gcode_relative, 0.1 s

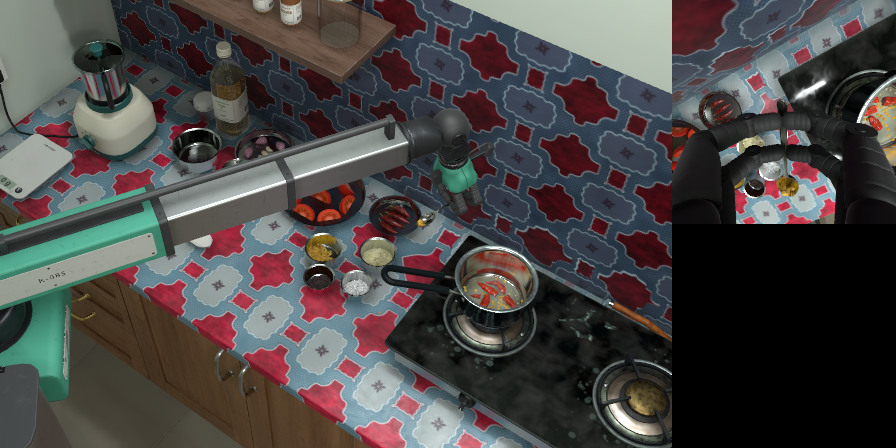R 289 -919 1059, 7 -19 -98, -95 -32 -1, 0, tips 18 -8 129, 18 6 129, -18 9 130, -18 -8 131. Camera -875 -470 2481, 62 -10 -78, -16 -99 0

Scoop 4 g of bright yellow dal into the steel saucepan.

G91 G1 X-14.7 Y-20.4 Z0.0 A-0.1 B0.0 C-1.7 S0.1
